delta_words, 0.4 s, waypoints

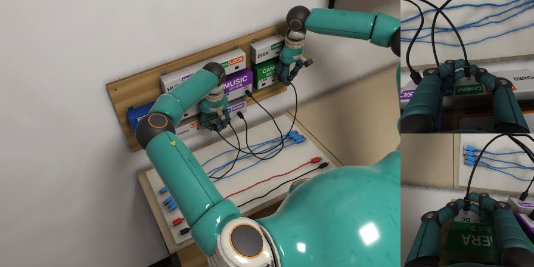R 228 741 959, -4 100 8, -83 2 -56, 6, tips 0 -13 144, 12 10 146, -12 10 146. L -37 825 836, -5 100 8, -96 -2 -27, 6, tips 0 12 145, 12 -11 146, -12 -11 146. Base. Camera 980, -8 71 70, 99 11 0

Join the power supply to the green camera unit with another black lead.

R left 6 up 2 away 12 tipaway 1 tipleft 1 close 6t500519491i500485493m500485493 L left 8 up 2 away 12 ccw 1 close 6t500477488i500519491m500518492 B500499500
